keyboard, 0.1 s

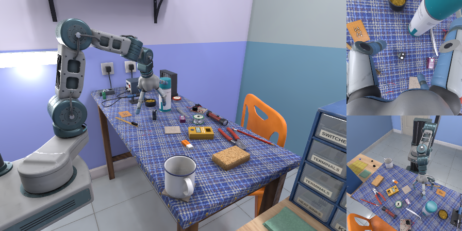R -105 349 1011, 11 90 42, 83 15 -53, 120, tips 0 -69 157, 124 0 138, 0 70 158, -124 0 138. Camera 1348, 0 40 92, 100 -1 0

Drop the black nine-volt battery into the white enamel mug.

> d1 f1 e1 x16 thumb 0 12 0 middle 0 -11 0
